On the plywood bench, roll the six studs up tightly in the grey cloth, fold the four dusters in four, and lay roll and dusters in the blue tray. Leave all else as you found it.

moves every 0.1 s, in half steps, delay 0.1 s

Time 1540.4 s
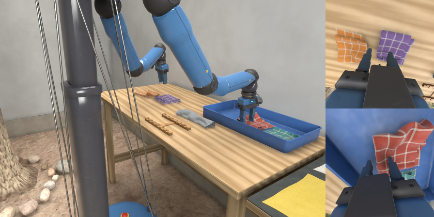C519 R611613530508600504592491539045e544551477 L505592655512598514555505416044e465555578

hold
hold
R500502500
R500504500
R501506502
R501508502
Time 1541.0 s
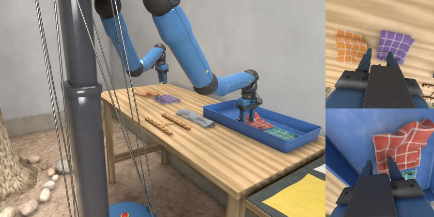C519 R611613530508600504592491539045e544551477 L505592655512598514555505416044e465555578

R500510500
R500510500
R500508500
R502506499
R500508500
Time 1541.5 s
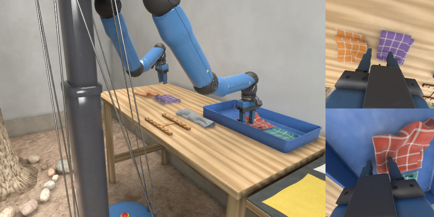C519 R611616530508600504592491539045e545551477 L505592655512598514555505416044e465555578

R500508500
hold
R500502500
hold
hold
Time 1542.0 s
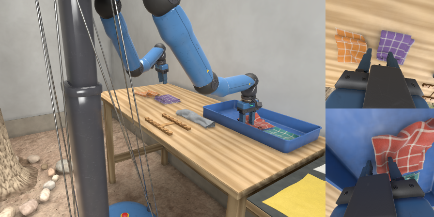C519 R611618530508600504592491539045e545550478 L505592655512598514554505416044e465555578

hold
R502500499501500497495
R504500500501500497490
R505502502503500497500
R508502503502500495485
R505500502502500495500
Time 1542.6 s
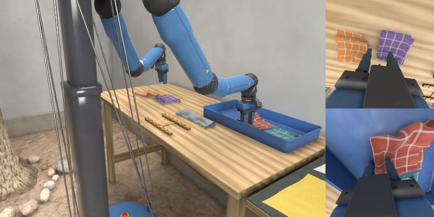C519 R612618531511599505592488538031e545551477 L505592655512598514555505416044e465555578

R505500502503500497491
R505500502502500495500
R505500502502500495497
R505500502
R505500502501500497495
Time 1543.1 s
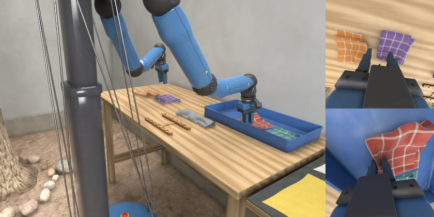C519 R613618531515599507591484538019e544552477 L505592655512598514554505416044e465555578

R505500502502500495500
R505500502502500495497
R505500502
R503500501500500500494
R505500502500500500494
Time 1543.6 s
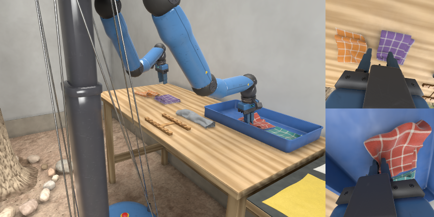C519 R615618532518598508590481538007e543552476 L505592655512598514555505416044e465555578

R505500502
R505500502
hold
hold
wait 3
R500496500
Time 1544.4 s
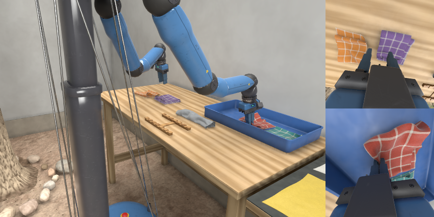C519 R616618532518598508591481538006e544551477 L505592655512598514555505416044e465555578

R500490500
R503482501
R503478501
R505476502
R503476503
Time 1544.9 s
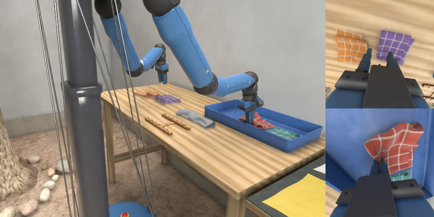C519 R616614532518598508590481538006e545551477 L505592655512598514554505416044e465555578

R506474504500498500500
R507472506502498499500
R509470505503498497500
R511468506502496495500
R511470506502494495500
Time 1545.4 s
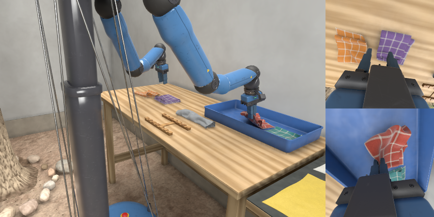C519 R618607534519598509590479539006e545550478 L505592655512598514555505416044e465555578

R512470508505496496500
R510476507503496497500
R508480503503496497500
R503488503
hold
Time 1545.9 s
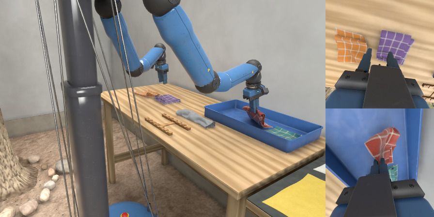C519 R621600535522597513587475542006e546549478 L505592655512598514555505416044e465555578

hold
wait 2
R502492499
R502482499500498500500
R500472500500496500500
R501468502498494501500
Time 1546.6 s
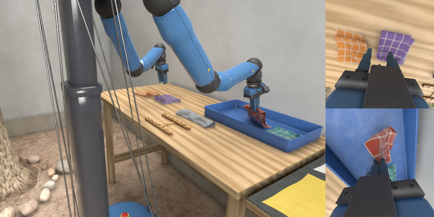C519 R621598536522597513587474543006e546549478 L505592655512598514555505416044e465555578

R503466501498494501500
R503464501500494500500
R500466500500494500500
R500468500498494501500
R500474500
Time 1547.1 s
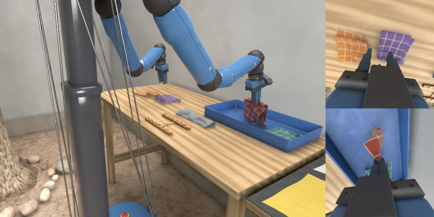C519 R622588536521597514584475548006e548548479 L505592655512598514555505416044e465555578

R500482500499498503500
R500490500499496503500
R497492497
R493494494
R491496495498498501500
